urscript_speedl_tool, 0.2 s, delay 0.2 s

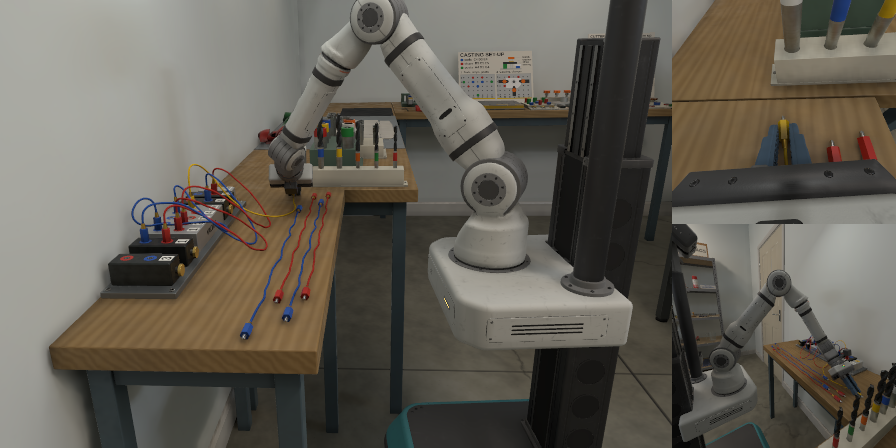R -124 395 1424, -1 64 77, 100 0 1, 13. Base. Camera 411, -1 33 94, 100 2 0

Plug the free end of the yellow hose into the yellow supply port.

speedl(in_tool([0.094, -0.005, -0.149, -0.06, -0.29, 0.13]), a=5)
rq_move(255)
set_base([0.000, 0.000, 0.00])
